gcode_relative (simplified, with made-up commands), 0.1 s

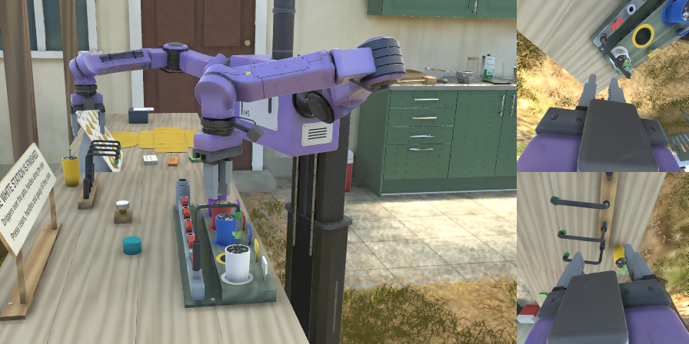R 469 -491 214, 0 1 -100, 99 -12 0, 76. L 473 376 259, 0 0 -100, -96 -27 0, 26. Base. Camera 1025 1349 626, -53 -80 -28, -84 55 2

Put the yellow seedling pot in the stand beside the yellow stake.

T1 G91 G1 X6.6 Y-22.2 Z-6.1 A0.0 B0.1 C-0.9 S75.6
